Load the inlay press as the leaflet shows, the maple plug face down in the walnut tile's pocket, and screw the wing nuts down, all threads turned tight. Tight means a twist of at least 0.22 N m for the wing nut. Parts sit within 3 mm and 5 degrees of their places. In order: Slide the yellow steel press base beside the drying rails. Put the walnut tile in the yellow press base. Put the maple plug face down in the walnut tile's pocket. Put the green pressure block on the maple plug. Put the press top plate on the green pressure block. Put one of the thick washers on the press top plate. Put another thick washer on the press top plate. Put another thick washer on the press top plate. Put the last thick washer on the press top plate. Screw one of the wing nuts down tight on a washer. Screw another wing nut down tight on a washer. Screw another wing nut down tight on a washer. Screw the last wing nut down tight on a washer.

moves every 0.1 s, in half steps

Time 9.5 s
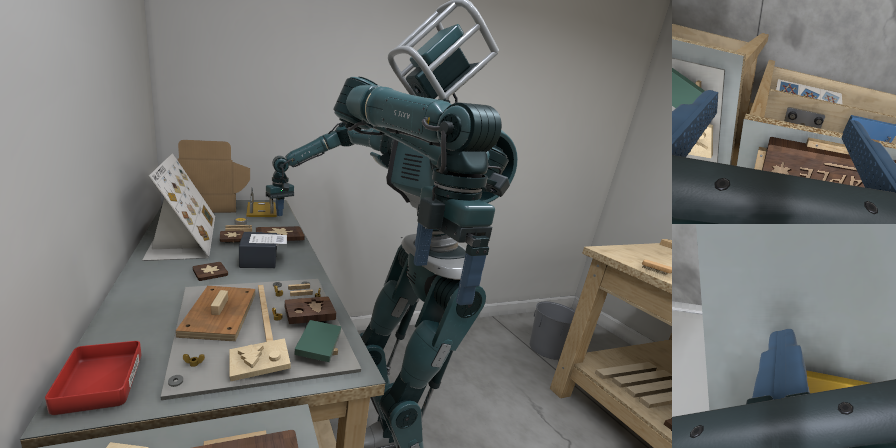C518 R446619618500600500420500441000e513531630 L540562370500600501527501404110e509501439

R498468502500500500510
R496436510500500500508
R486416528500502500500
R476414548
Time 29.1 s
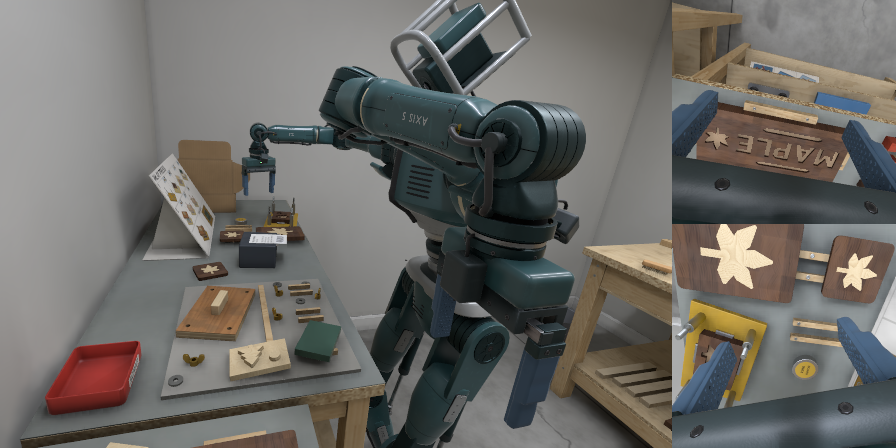C518 R434584572500600500419500441089e508530583 L535562323500600501527501404110e504501392

R493478382500462500500
R515484382498464500500
R535490384498464498500
R551496389500462498500
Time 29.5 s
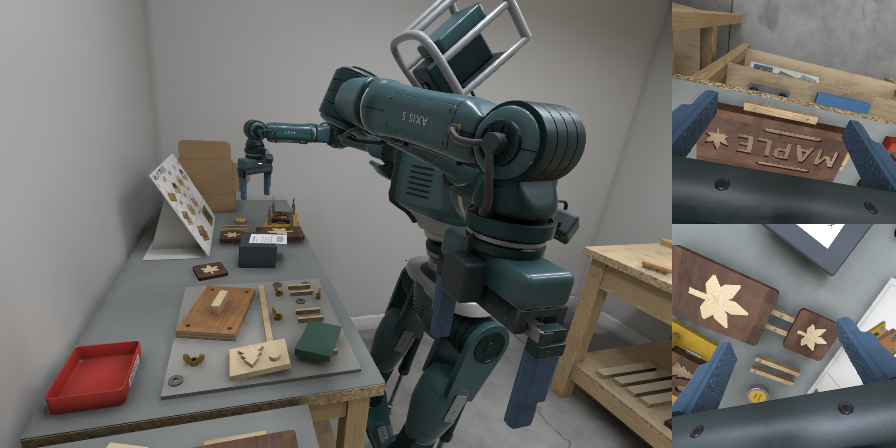C518 R436581546500600500439500421089e503528580 L535562323500600501527501404110e504501392

R559498395500462500500
R561500401498464500500
R557500407498468498500
R549500419498472498500e480494484
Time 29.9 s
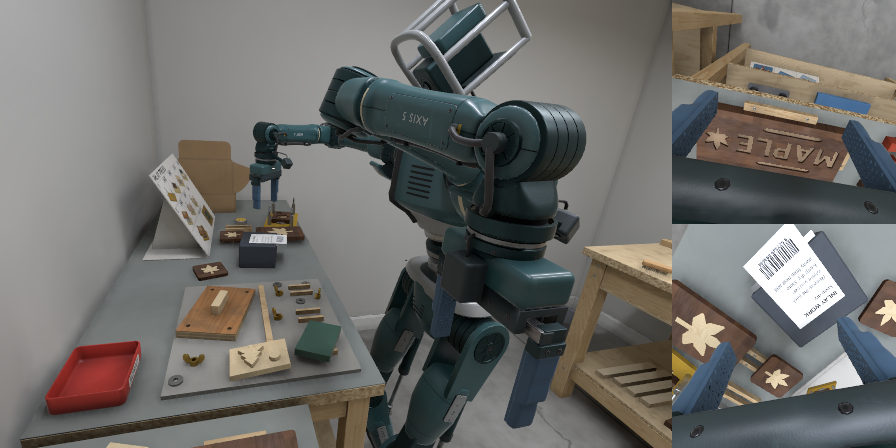C518 R450580522500600500465500406089e501528578 L535562323500600501527501404110e504501392

R539500438498478498500e482490484
R522500464498488500500e490494492
R508500488500496500500e496502498
hold
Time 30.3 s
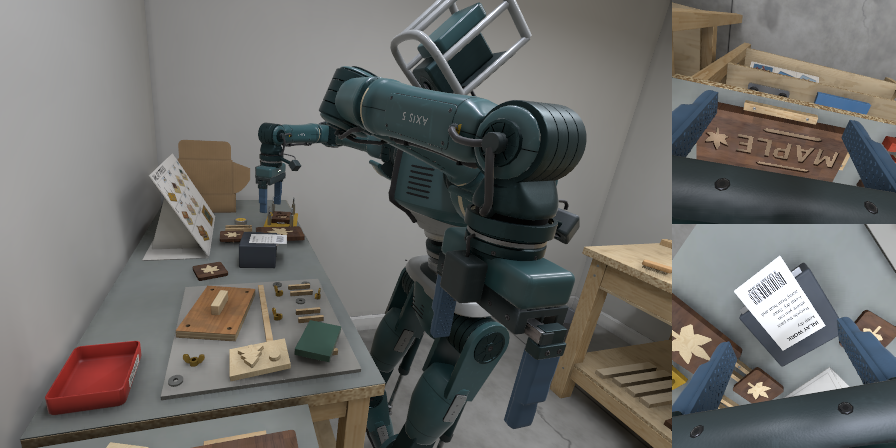C518 R454580515500600500473500404089e498527576 L535562323500600501527501404110e504501392

hold
hold
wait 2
L504500500500500498500
L508502498500500496500
